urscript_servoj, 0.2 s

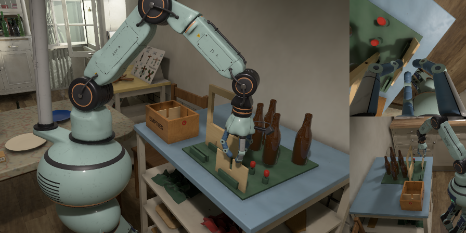R joints 75 33 97 9 49 127, 131 -502 129, 0 1 -100, -89 46 0, 25, tips 0 -21 146, 18 10 146, -18 10 146. Torso joints 292. Base. Camera -635 -735 596, 78 49 -39, 53 -85 1
servoj([1.3005, 0.5773, 1.6974, 0.1586, 0.8533, 2.2114])
rq_move(210)
set_thumb([0.000, -0.021, 0.146])
set_index([0.018, 0.010, 0.146])
set_middle([-0.018, 0.010, 0.146])
set_torso([0.292])
set_base([0.000, 0.000, 0.0000])

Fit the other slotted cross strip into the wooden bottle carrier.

servoj([1.2995, 0.5792, 1.7005, 0.1589, 0.8456, 2.2108])
